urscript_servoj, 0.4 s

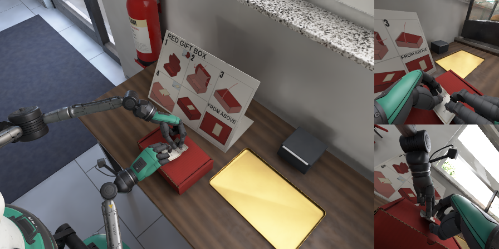R joints 12 12 -48 113 -63 -65 68, 509 -34 93, 75 -13 -64, 63 -11 77, 22, tips 16 28 124, 24 64 125, 6 65 126, -10 40 65, -22 39 59. L joints 63 25 -61 74 88 -51 14, 566 -39 83, -31 -54 -78, -87 50 -1, 3, tips 15 -37 125, 23 -56 125, 6 -55 125, -10 -40 66, -22 -39 60. Torso joints 286. Base. Camera 219 -409 925, 42 39 -82, 64 -77 -3
servoj([0.2163, 0.2095, -0.8347, 1.9687, -1.0940, -1.1274, 1.1874]) # right
rq_move(197) # right
set_thumb([0.016, 0.028, 0.124]) # right
set_index([0.024, 0.064, 0.125]) # right
set_middle([0.006, 0.065, 0.126]) # right
set_ring([-0.010, 0.040, 0.065]) # right
set_little([-0.022, 0.039, 0.059]) # right
servoj([1.1012, 0.4405, -1.0646, 1.2954, 1.5432, -0.8845, 0.2452]) # left
rq_move(246) # left
set_thumb([0.015, -0.037, 0.125]) # left
set_index([0.023, -0.056, 0.125]) # left
set_middle([0.006, -0.055, 0.125]) # left
set_ring([-0.010, -0.040, 0.066]) # left
set_little([-0.022, -0.039, 0.060]) # left
set_torso([0.286])
set_base([0.000, 0.000, 0.0000])

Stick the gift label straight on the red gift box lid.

servoj([0.3335, 0.2137, -0.8435, 2.0800, -0.7229, -1.3773, 0.9662]) # right
rq_move(177) # right
set_thumb([0.015, 0.024, 0.124]) # right
set_index([0.024, 0.069, 0.126]) # right
set_middle([0.006, 0.069, 0.126]) # right
set_ring([-0.010, 0.040, 0.066]) # right
set_little([-0.021, 0.039, 0.059]) # right
servoj([1.0988, 0.4309, -1.0686, 1.2780, 1.5423, -0.8839, 0.2364]) # left
rq_move(225) # left
set_middle([0.006, -0.070, 0.130]) # left
set_ring([-0.010, -0.040, 0.067]) # left
set_little([-0.021, -0.039, 0.060]) # left
set_torso([0.284])
set_base([0.000, 0.000, 0.0001])
